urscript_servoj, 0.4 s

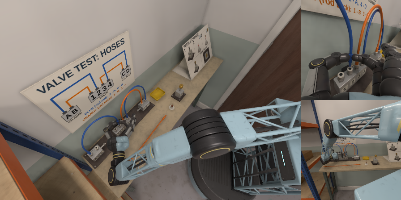R joints -26 83 4 61 87 -94 53, 900 126 123, 44 -90 3, -90 -44 0, 3, tips 0 -15 157, 30 95 176, 0 12 159, -30 95 177. Torso joints 619. Camera 624 401 831, 16 -55 -82, -96 -30 1
servoj([-0.4478, 1.4416, 0.0617, 1.0636, 1.5204, -1.6413, 0.9311])
rq_move(249)
set_thumb([0.000, -0.015, 0.157])
set_index([0.030, 0.095, 0.176])
set_middle([0.000, 0.012, 0.159])
set_ring([-0.030, 0.095, 0.177])
set_torso([0.619])

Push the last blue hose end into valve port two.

servoj([-0.4484, 1.4749, 0.0599, 1.0296, 1.5173, -1.6435, 0.9291])
rq_move(255)
set_thumb([0.000, 0.002, 0.146])
set_middle([0.000, -0.015, 0.140])
set_ring([-0.030, 0.094, 0.177])
